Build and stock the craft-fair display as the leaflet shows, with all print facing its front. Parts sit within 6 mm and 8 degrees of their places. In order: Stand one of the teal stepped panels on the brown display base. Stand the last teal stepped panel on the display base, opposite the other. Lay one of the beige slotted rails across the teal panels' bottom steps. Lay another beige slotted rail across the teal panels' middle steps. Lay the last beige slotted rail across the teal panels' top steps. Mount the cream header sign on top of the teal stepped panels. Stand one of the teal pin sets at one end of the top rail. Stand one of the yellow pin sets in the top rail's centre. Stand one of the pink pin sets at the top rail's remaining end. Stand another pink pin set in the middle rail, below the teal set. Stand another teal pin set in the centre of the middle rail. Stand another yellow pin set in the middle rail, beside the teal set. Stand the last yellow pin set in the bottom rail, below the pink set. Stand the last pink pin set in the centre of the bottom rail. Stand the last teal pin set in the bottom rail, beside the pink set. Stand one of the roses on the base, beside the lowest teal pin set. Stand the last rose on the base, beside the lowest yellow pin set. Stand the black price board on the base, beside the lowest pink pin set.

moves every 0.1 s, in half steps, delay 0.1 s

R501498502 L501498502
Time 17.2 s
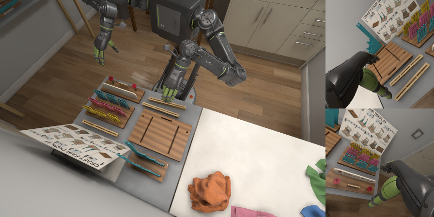C563 R423652406500600501442501419096t515488623i521606624m504606625r487607622l472604602e393610489 L508662355500600500559500581096t515512623i521394624m504394625r487393622l472396602e588651370

B501501503
B503505512
B506509523
L503500498 B509514535
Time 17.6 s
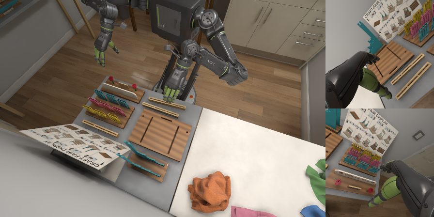C563 R425652403500600500444501417096t515488623i521606624m504606625r487607622l472604602e393610486 L511661354501600500557500582096t515512623i521394624m504394625r487393622l472396602e590651370

B512518545
B514522554
B516525562
B517528568
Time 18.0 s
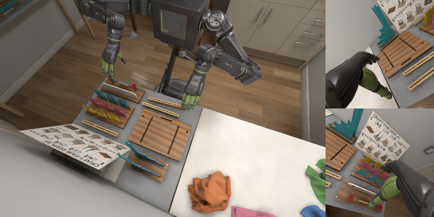C563 R439652383500600501454501411096t515488623i521606624m504606625r487607622l472604602e397610461 L530662346500600501546499589096t515512623i521394624m504394625r487393622l472396602e607651372

B517529572
B518530575
B519531576
B518531576
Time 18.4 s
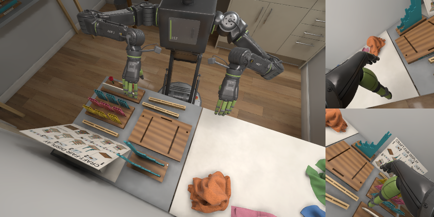C563 R473652351500600501478501402096t515488623i521606624m504606625r487607622l472604602e410610421 L570661337500600501522499597096t515512623i521394624m504394625r487393622l472396602e635651380

B517529572
B517527568
B515525561
B513522554
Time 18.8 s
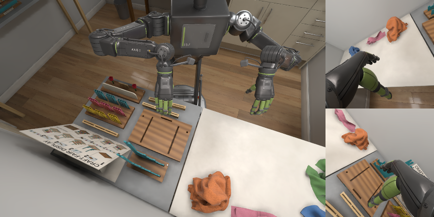C563 R509652331500600501500501400096t515488623i521606624m504606625r487607622l472604602e433610384 L607662338500600501501499600096t515512623i521394624m504394625r487393622l472396602e661651395

B511517544
B509513534
B506509523
B503504511
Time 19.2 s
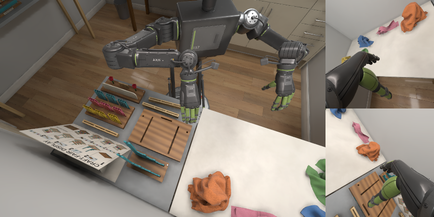C563 R531652323499600501512501401096t515488623i521606624m504606625r487607622l472604602e451610364 L628662343500600501488499599096t515512623i521394624m504394625r487393622l472396602e676651407

hold
hold
R497498502
hold
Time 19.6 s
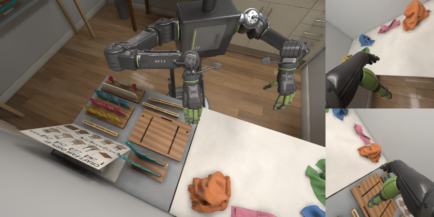C563 R532652323500600501513501401096t515488623i521606624m504606625r487607622l472604602e453610362 L628661343500600500487500599096t515512623i521394624m504394625r487393622l472396602e677651409

hold
hold
hold
hold
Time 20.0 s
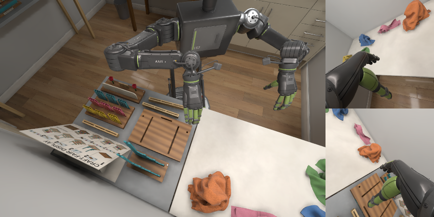C563 R533652322500600501513501401096t515488623i521606624m504606625r487607622l472604602e454610361 L629662343500600501487499599096t515512623i521394624m504394625r487393622l472396602e677651409

hold
Rr500498500
Ri501500500m501500500r500475500l501490505
Ri502500500m502500500r501445484l504460505
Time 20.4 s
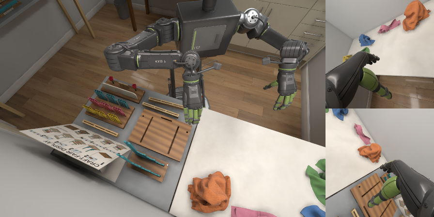C563 R533652322500600501513501401096t515488623i521606624m504606625r487605622l472604602e454610361 L629662343500600501487499599096t515512623i521394624m504394625r487393622l472396602e677651409

Rr502440459l507438484
Ri502500500r503460446l506447457
Rr501486460l503474455
Rr501498482l500496471
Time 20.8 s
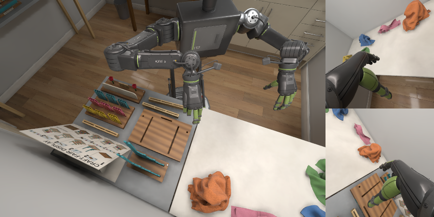C563 R533652322500600501513501401096t515488623i523605624m506606625r490540576l479539578e454610361 L629662343500600501487499599096t515512623i521394624m504394625r487393622l472396602e677651409

Rr500500495l500500493
R494500499t500506501i500491501m500493500l501500496
R483508487500504504500t500512501i500485501m500488500
R466520472501508509500t500513501i500486501m500488500
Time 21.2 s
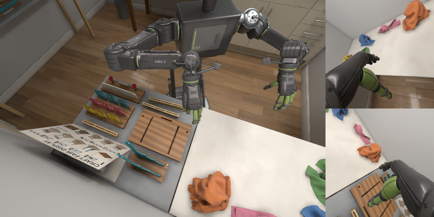C563 R532652322499600501513501401095t515491624i524600625m506603625r490540566l479538561e453610362 L629662343500600501487499599096t515512623i521394624m504394625r487393622l472396602e677651409

R449530456500512514500t500513500i500489500m500488500
R437536447500516519500t500512500i500489500m500488500
R432540443499518522500t500513500i500490500m500488500
R432540443499518524500t500513500i500489500m500488500
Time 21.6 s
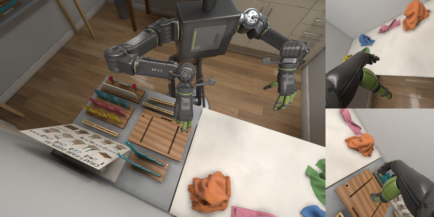C563 R520659311487599502503502400063t515507624i524584626m506587625r490540566l479539560e452613362 L629662343500600501487499599096t515512623i521394624m504394625r487393622l472396602e677651409

R432542443500520526500t500511500i500488500m501488500e516504488
R432542443500522526500t500510500i500488500m501488500
R432540443498522527500t500509500i500494500m500488500
R433542445498522527500t500509500i500494500m500495500
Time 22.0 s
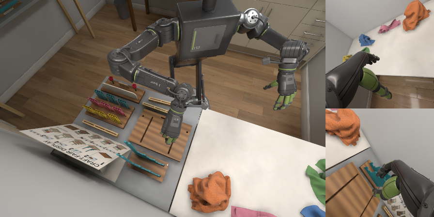C563 R504669298469595506486502401035t515521624i524570626m507572625r490540566l479539560e455615359 L629662343500600501487499599096t515512623i521394624m504394625r487393622l472396602e677651409

R432542443498522527500t500503500m500495500
R432540443499520524500t500503500
R436538446500518523500t500503499i500497499m500496499
R442534451499516522500t501511497i499494498m499494498r500501498l500501498e542518476
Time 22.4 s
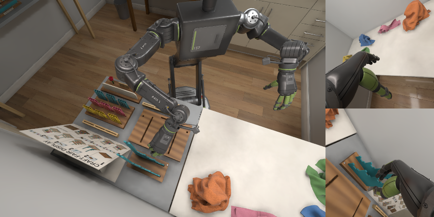C563 R488678285452587512471497404024t515526624i524566626m507566625r490540566l479539560e461620355 L629662343500600501487499599096t515512623i521394624m504394625r487393622l472396602e677651409

R459524464498512515500t500501500i500500499m499500500r500500501l500501500
R475514478498506508500i500502501m500502501r500500501
R488506491498502504500l500500501
hold
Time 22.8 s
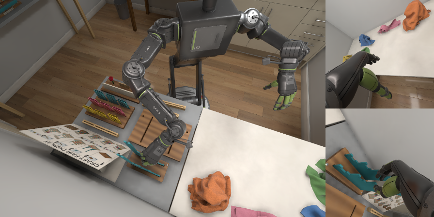C563 R480683278445582516464494407020t515529624i524565625m506565625r490540566l479539559e468623351 L629662343500600501487499599096t515512623i521394624m504394625r487393622l472396602e677651409

hold
hold
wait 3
R499496503
hold
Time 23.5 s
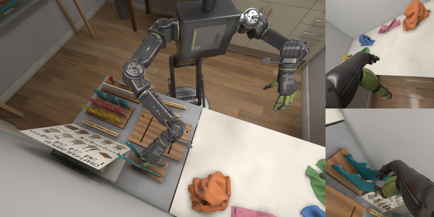C563 R480683278445582516464493407022t515528624i524566626m506566626r490540566l479539560e468623351 L629662343500600501487499599096t515512623i521394624m504394625r487393622l472396602e677651409

hold
R499500503
R493512504
R487526506
R483530506
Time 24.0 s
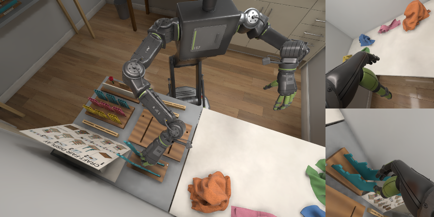C563 R479684278445582516464493407022t515528624i524566626m506566626r490540566l479539560e468624351 L629662343500600501487499599096t515512623i521394624m504394625r487393622l472396602e677651409

R481528507
R481524507
R484520505
R492512505
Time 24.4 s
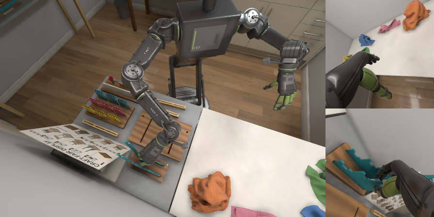C563 R475691279445582516464493407022t515528624i524566626m506566626r490540566l479539560e465627352 L629662343500600501487499599096t515512623i521394624m504394625r487393622l472396602e677651409

hold
hold
Rt500505500i500493500m500494500
hold
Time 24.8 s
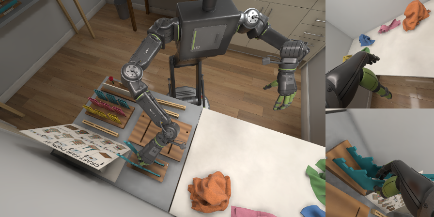C563 R474693280445582516464493407022t515528624i524565626m506566626r490540566l479539560e465628353 L629662343500600501487499599096t515512623i521394624m504394625r487393622l472396602e677651409

Rt500505500i500493499
Rt500504500i500493499m500494499
Rt500504500i500494500m500494500
R498498501t500504500
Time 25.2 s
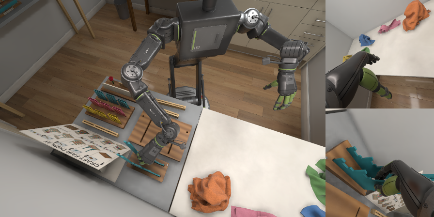C563 R474692280445582516464493407008t515534624i524556625m506558625r490540566l479539560e465628353 L629662343500600501487499599096t515512623i521394624m504394625r487393622l472396602e677651409

Rt500504500i500495500m500495500
Rt500502499i500498499m500499499
R499498503t500506498i499496498m500498498r500500498l500500499
Rt501507497m500498498r500500497l501500497
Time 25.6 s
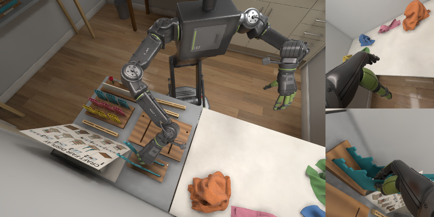C563 R474692280445582516464493407003t515535625i524553626m506554626r490540566l479539560e465628353 L629662343500600501487499599096t515512623i521394624m504394625r487393622l472396602e677651409

Rt501508498i499496499m500497499
Rr500500497
Rr500500497l500500498
Rl500500498
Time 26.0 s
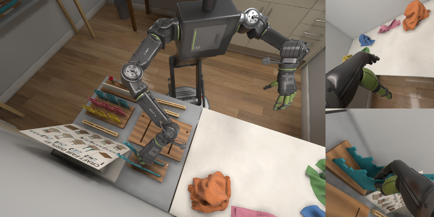C563 R474692280445582516464493407002t515536624i524553626m507554625r490540563l479539557e465628353 L629662343500600501487499599096t515512623i521394624m504394625r487393622l472396602e677651409

Rr500500497l500500498
R499494503
R499480503r500501498l500501498
R499464503500498500500
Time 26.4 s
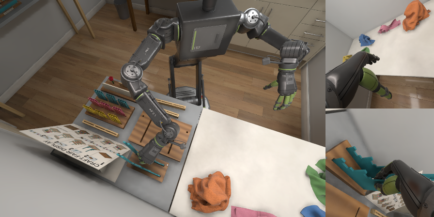C563 R474692280445582516464493407002t515536624i524553626m507554625r490540560l479539554e465628353 L629662343500600501487499599096t515512623i521394624m504394625r487393622l472396602e677651409

R499458510500486500500e479474511
R498462520502476499500r500501499e462472521
R495466529502468499500e447478533
R495470534500464500500e441482541
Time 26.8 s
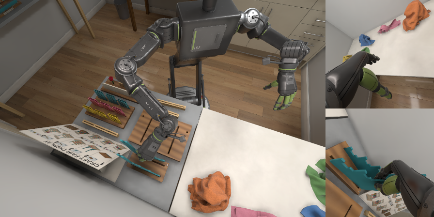C563 R474684282443582509476494403002t515536624i524553626m507554625r490541559l479540553e459623356 L629662343500600501487499599096t515512623i521394624m504394625r487393622l472396602e677651409

R496472535500464500500e443484545
R497478537502464499500e443488549
R497482537501462497500
R497482537499462498500
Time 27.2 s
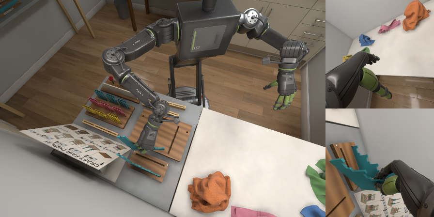C563 R473680288443582495501494400002t515536624i524553626m507554625r490542558l479540553e446619366 L629662343500600501487499599096t515512623i521394624m504394625r487393622l472396602e677651409

R496486540500464500500
R494488539502464499500
R494490539502464499500
R495494538499464498500
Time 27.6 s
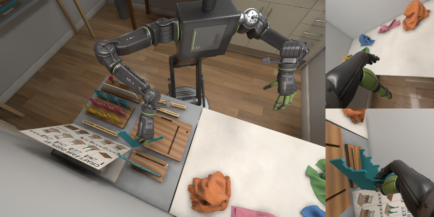C563 R472677297448583478532495406002t515536624i524553626m507554625r490542558l479540553e435620379 L629662343500600501487499599096t515512623i521394624m504394625r487393622l472396602e677651409

R495496538499464498500
R495496538502464499500
R496498535502462499500
R495502534500462500500
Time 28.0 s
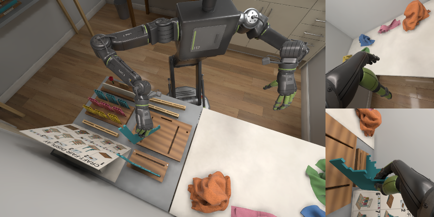C563 R472676304456583466554494416002t515536624i524553626m507554625r490542558l479540553e426623394 L629662343500600501487499599096t515512623i521394624m504394625r487393622l472396602e677651409

R494504532500464500500
R495504529502464499500
R495506526502462499500
R495508522500462500500
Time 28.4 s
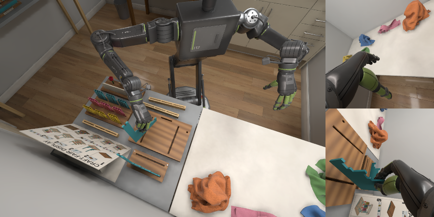C563 R471678311470584455578494438002t515536624i524553626m507554625r490542558l479540553e422626406 L629661343500600501487499599096t515512623i521394624m504394625r487393622l472396602e677651409

R494510520500464500500
R495512515500466500500
R499518510500476500500
R499522506500488500500
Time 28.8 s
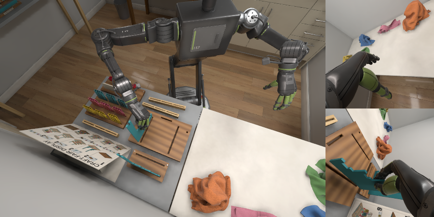C563 R471681314483584448591493460002t515536624i524553626m507555625r490542558l479540553e421628412 L629661343500600501487499599096t515512623i521394624m504394625r487393622l472396602e677651409

R500516504
R502504503
hold
hold
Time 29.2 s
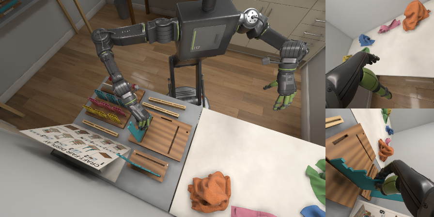C563 R471684314485584448593493463002t515536624i524553626m507554625r490542558l479540553e421628412 L629662343500600501487499599096t515512623i521394624m504394625r487393622l472396602e677651409

hold
hold
R502496503
hold
hold
